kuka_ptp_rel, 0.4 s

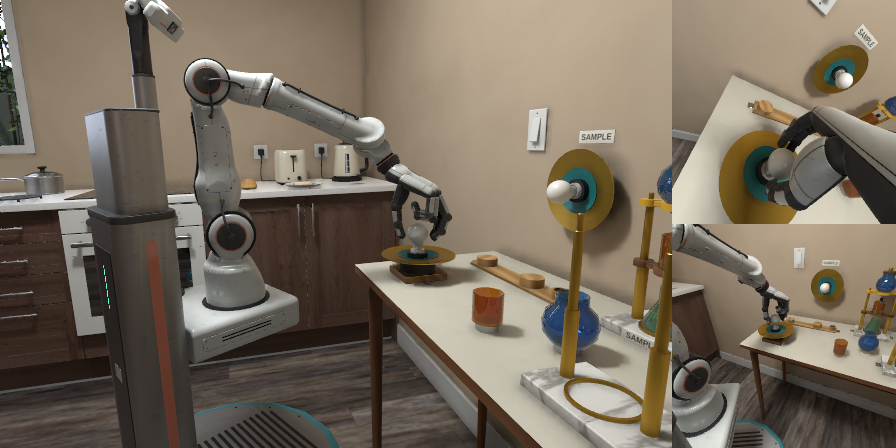R joints 29 -11 125 -33 39 27, 479 -263 123, -1 0 -100, 64 -77 -1, 65, tips 22 23 177, 34 109 178, 9 110 178, -14 57 94, -31 55 85. Torso joints 332. Base. Camera -427 -929 366, 66 73 -19, 74 -68 -3

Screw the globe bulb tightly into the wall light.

PTP_REL {A1 6.41, A2 0.40, A3 -0.37, A4 28.31, A5 -3.46, A6 -41.88}
GRIP(65.5)
